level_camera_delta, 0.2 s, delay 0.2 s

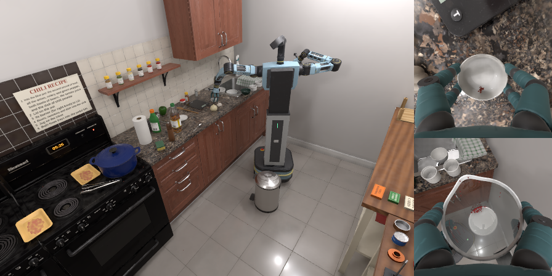R 850 818 2462, -33 75 57, 87 1 49, 112, tips 19 -67 128, 19 67 129, -19 60 133, -19 -62 132. L -24 1044 2313, -24 97 -8, -33 0 94, 66, tips 19 41 130, 19 -42 131, -19 -42 131, -19 40 131. Base. Camera 1984, -6 56 83, 100 10 0

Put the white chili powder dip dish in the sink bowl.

R498499500500500500491t499519505i501470505m502441496r502561497 L497479500499499501485t500472494i500544487m500543488r500458488
